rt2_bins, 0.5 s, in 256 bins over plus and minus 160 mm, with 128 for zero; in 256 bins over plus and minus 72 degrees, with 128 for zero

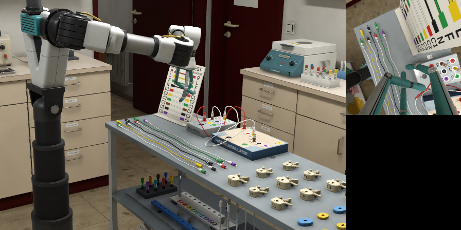R 639 -15 147, -7 16 -98, 58 -79 -17, 41, tips 0 53 154, 11 7 199, -12 7 199. Base. Camera -837 -1829 763, 60 75 -28, 79 -62 2

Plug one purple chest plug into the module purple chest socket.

0 96 190 101 156 145 85 196 128 128 128 128 128 128 128 128 128 128 128 128
